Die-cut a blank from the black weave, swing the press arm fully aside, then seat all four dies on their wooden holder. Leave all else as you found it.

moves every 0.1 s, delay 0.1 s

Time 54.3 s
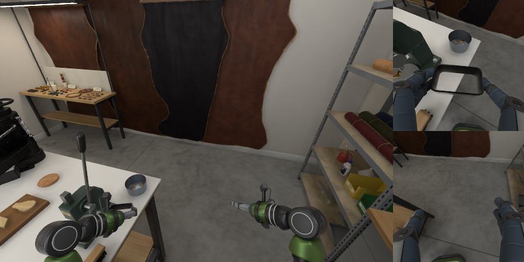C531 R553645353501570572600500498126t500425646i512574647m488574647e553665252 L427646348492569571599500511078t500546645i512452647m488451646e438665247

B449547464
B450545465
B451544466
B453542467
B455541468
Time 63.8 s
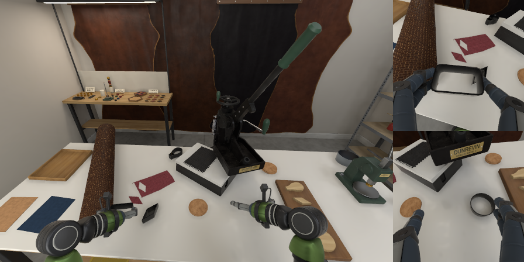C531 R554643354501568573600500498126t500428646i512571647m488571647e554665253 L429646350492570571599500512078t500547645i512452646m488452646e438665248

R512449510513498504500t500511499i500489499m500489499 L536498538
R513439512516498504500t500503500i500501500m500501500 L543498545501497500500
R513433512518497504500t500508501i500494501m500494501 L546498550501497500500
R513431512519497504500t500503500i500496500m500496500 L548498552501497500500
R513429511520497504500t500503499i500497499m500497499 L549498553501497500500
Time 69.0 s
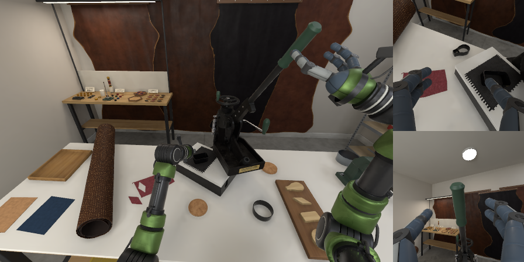C531 R571512362473457586596498529098t500442645i512557647m488557647e596620308 L476631412479567571596500529100t500559645i512442646m488442646e454642298

L433476464
L433476464499499500500
L433476463
L432476463499500500500
L432476463
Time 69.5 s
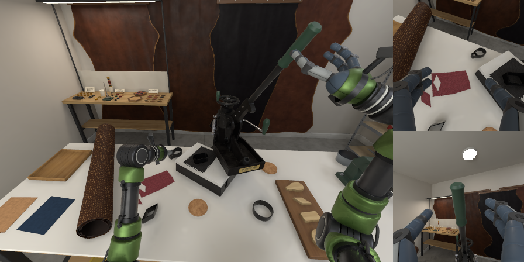C531 R571512362473457586596498529098t500442645i512557647m488557647e596620308 L448621397478568570596500530100t500559645i512442646m488442646e440647294

L433476464499500500500
L434476464
L434476464
L434476464499500500500
L436476465
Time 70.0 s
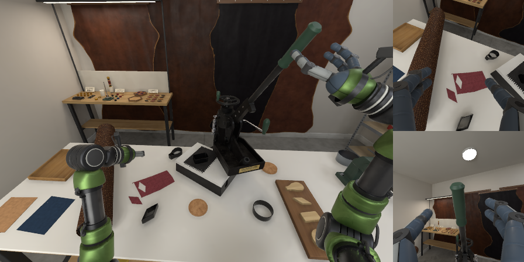C531 R571512362473457586596498529098t500442645i512557647m488557647e597621308 L422612384479568570596500529100t500559645i512442646m488442646e426645294

L440478467
L451482472499499500500
L462486479
L477491486
hold
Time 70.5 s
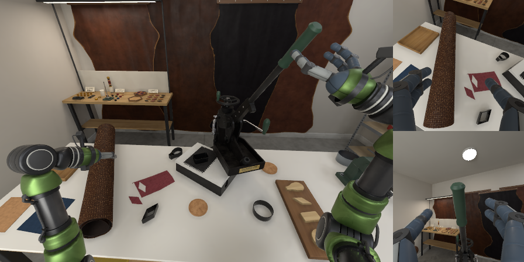C531 R571512362473457586596498529098t500442645i512557647m488557647e597621309 L403605374479569569596500529100t500559645i512442646m488442646e415642294

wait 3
L499499499
hold
hold
R497495508t500509500i500492500m500492500
R493489520t500513500i500488500m500488500
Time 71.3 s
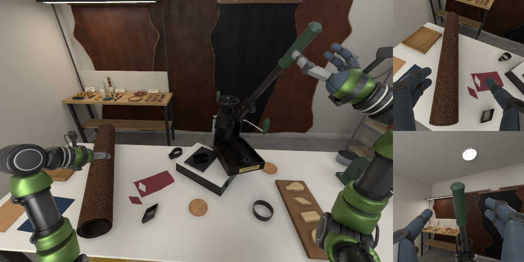C531 R571512362473457586596498529098t500442645i512557647m488557647e597621308 L399604372478569569595500530100t500559645i512442646m488442646e412642294

R489481535t500513500i500488500m500488500
R484476545t500512500i500488500m500488500
R477474549501501499500t500512500i500488500m500488500
R469474545502501497500t500512500i500488500m500488500
R454481528504503494500t500512500i500488500m500488500
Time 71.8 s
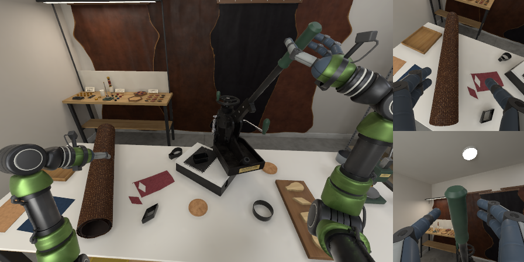C531 R567506375473457586596498529064t500460645i512540647m488540647e591613316 L399604372478569569595500530100t500559645i512442646m488442646e412642294

R440488510505503491500t500512500i500488500m500488500
R430494497506504490500t500512500i500488500m500488500
R423496493506504488500t500512500i500499500m500501500
R417497497506504488500t500501499i500499499m500499499
R416498501505504487500t500500499i500499499m500499499
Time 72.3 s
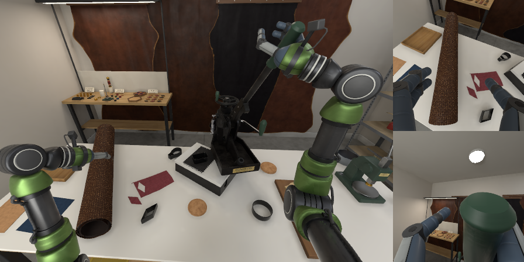C531 R546501382471455584596486525031t500478645i512528647m488525647e574608326 L399603372478569569595500530100t500559645i512442646m488442646e411642294

R417499506504504487500i500496499m500496499
R420500510503504487500 L499500499
R422500515502503488500i500498500m500499500
R424501519501503488500
R425501524500503488500
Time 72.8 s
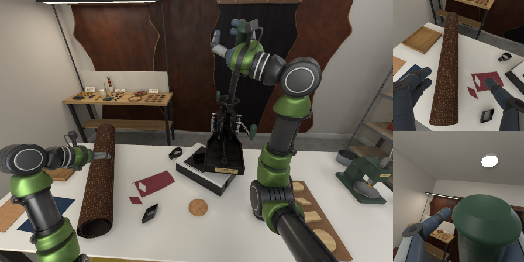C531 R516501385468455583593468519031t500478645i512527646m488524646e550605330 L400604372478569569595500530100t500559645i512442646m488442646e412642294

R426502528499503488500
R427502532499503488500
R430504535498503489500
R435509528499503489500
R442516517501502489500
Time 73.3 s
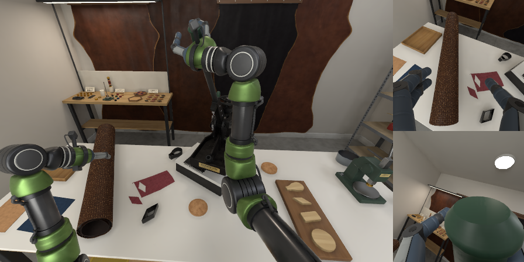C531 R486502398464462585587453516031t500478645i512527646m488524646e526597330 L400604372478569569595500530100t500559645i512442646m488442646e412642294

R452527494504499488500m500499500
R461538472507496487500
R465547458509494486500m500499500
R466552454509494486500
R467556455510494486500t500501499i500497499
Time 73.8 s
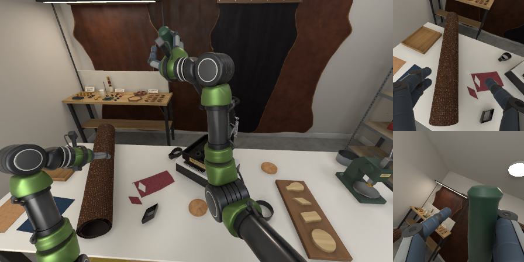C531 R470512395455463582578440515032t500478645i512529646m488526646e519602325 L400604372478569569595500530100t500559645i512442646m488442646e412642293

R468559457510495485500t500502499i500496499m500497499
R469562460510495485500t500502499i500495499m500496499
R471564462509496484500t500502499m500495499
R472567465509496484500t500503499i500494499m500495499
R474569468509496484500t500503499m500494499
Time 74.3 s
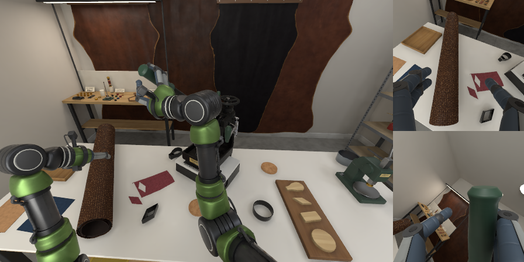C531 R457534380442464573563423512030t500480643i512528646m488526646e514621314 L400604372478569569595500530100t500559645i512442646m488442646e412642294

R476571471509497483500t500503499i500493499m500494499
R478573474509497483500t500503499m500494499
R480574476509497483500t500506499i500490499m500491499
R482575479508497483500t500506499i500490499m500490499
R485575482508498484500t500506498i500489498m500490498
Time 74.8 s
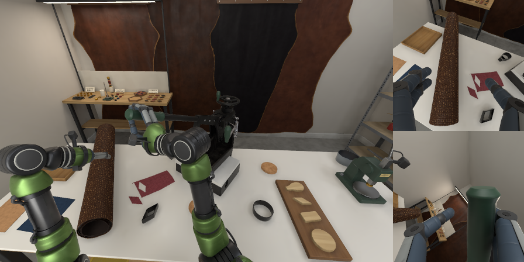C531 R448560369431470566544410505022t500485642i512525645m488523645e515637299 L400604373478569569595500530100t500559645i512442646m488442646e412642294

R488574485508499484500t500506498i500489498m500490498
R491570488508499485500t500506498i500490498m500490498
R494566491507499486500t500506499i500490498m500490498
R496563494506500487500t500506499i500491498m500491498
R497562496506500487500t500506499i500491498m500491498
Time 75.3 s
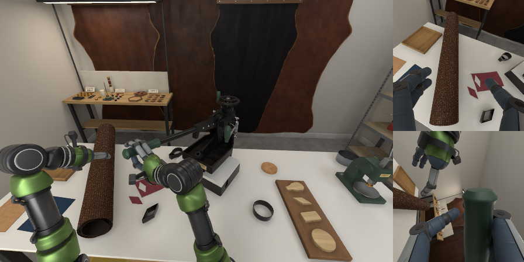C531 R443587364424478562524403496003t500494639i512516644m488513644e521649285 L400604373478569569595500530100t500559645i512442646m488442646e413642294

R498561498506500488500t500506498i500490498m500490498
R499562499506500488500t500485507i500504504m500506504
R501564501506500488500m500508504
R502566503506501487500i500503503m500507503
R503568505506501487500i500495501
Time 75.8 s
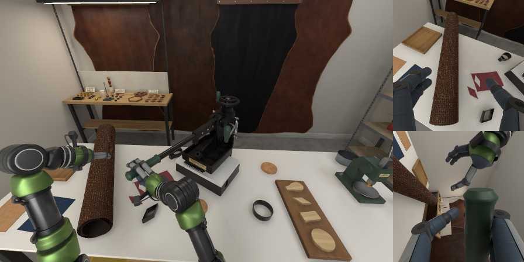C531 R442607363421486560508401488015t500489644i512522647m488520647e526656277 L400604373478569569595500530100t500559645i512442646m488442646e412642295

R504570506506501487500t500498500i500488499m500494500
R506571508506501488500i500483498m500490499
R507573510507502488500i500479497m500487499
R509572512507502489500i500476496m500485498
R510571513507502489500i500474495m500483497
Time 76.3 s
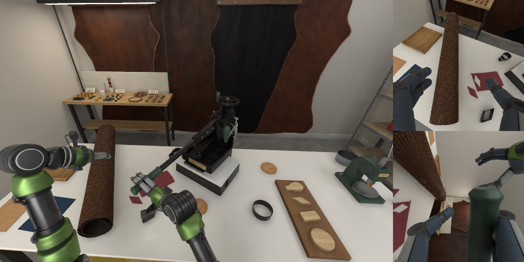C531 R444628366420496560490402481029t500483645i512531649m488527649e531659271 L400604373478569569595500530100t500559645i512442646m488442646e413642295

R511564513506502490500i500472495m500482497
R510556512505502492500i500472494m500482496
R508543510i500472493m500482496
Ri500475493m500485496
Rm500490497
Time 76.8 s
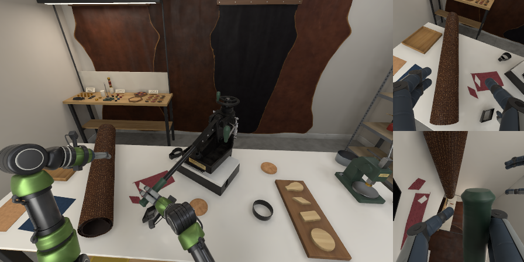C531 R446646369421502561477406475015t500483645i512516647m488514646e534661267 L400604373478569569595500530100t500559645i512442646m488442646e413642295

R505515503501500499500m500492498
Ri500483494m500494498
hold
R504514502500500501500i500484495m500496499
R503509501500500502500
